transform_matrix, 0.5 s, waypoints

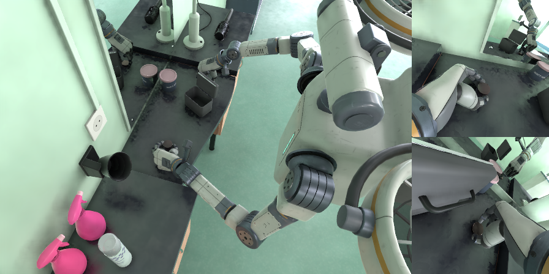R 439 -422 15, 1 0 -100, 100 9 1, 19, tips 15 21 124, 15 67 125, 6 44 67, -10 40 60, -20 39 54. L 481 -44 19, 17 -79 -59, -98 -21 0, 30, tips 15 -24 124, 24 -69 125, 6 -69 125, -10 -40 59, -21 -40 53. Camera 228 479 973, 11 -54 -84, -96 -28 5
right matrix: -0.095 0.995 0.014 0.439 0.995 0.095 -0.005 -0.422 -0.006 0.013 -1.000 0.015; gripper: 0.019; thumb: 0.015 0.021 0.124; index: 0.015 0.067 0.125; middle: 0.006 0.044 0.067; ring: -0.010 0.040 0.060; little: -0.020 0.039 0.054
left matrix: 0.124 -0.977 0.172 0.481 -0.574 -0.212 -0.791 -0.044 0.809 -0.001 -0.588 0.019; gripper: 0.030; thumb: 0.015 -0.024 0.124; index: 0.024 -0.069 0.125; middle: 0.006 -0.069 0.125; ring: -0.010 -0.040 0.059; little: -0.021 -0.040 0.053

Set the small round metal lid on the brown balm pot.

right matrix: -0.184 0.983 0.010 0.458 0.983 0.184 0.000 -0.416 -0.002 0.010 -1.000 0.065; gripper: 0.005; thumb: 0.016 0.028 0.123; index: 0.016 0.062 0.124; middle: 0.006 0.045 0.064; ring: -0.011 0.042 0.057; little: -0.021 0.040 0.052
left matrix: 0.120 -0.977 0.177 0.481 -0.569 -0.213 -0.794 -0.044 0.814 -0.005 -0.581 0.020; gripper: 0.015; thumb: 0.015 -0.034 0.122; index: 0.024 -0.063 0.124; middle: 0.006 -0.064 0.124; ring: -0.010 -0.041 0.057; little: -0.021 -0.041 0.051
